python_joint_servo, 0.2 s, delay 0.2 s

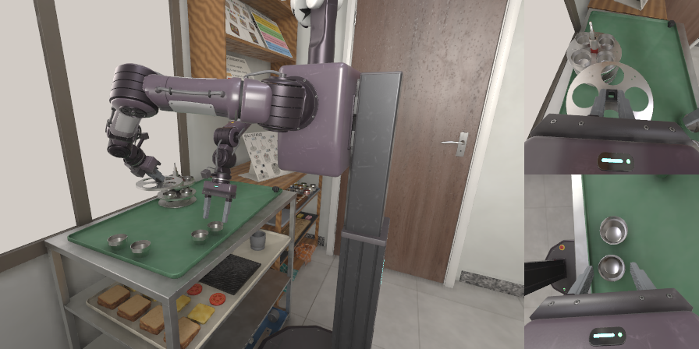R joints 92 13 -116 104 -45 -3 -95, 373 80 66, -2 34 -94, 100 7 0, 68. L joints 97 31 -121 68 -25 43 -115, 640 80 171, 7 -70 -71, -100 -9 0, 20. Torso joints 754. Base. Camera -169 769 464, 45 -85 -27, -88 -47 1
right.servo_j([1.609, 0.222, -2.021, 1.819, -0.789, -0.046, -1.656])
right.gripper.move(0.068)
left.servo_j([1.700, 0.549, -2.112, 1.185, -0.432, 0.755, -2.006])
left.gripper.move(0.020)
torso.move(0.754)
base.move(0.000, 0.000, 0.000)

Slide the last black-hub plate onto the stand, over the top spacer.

left.servo_j([1.725, 0.312, -2.066, 0.925, -0.477, 0.844, -1.899])
left.gripper.move(0.014)
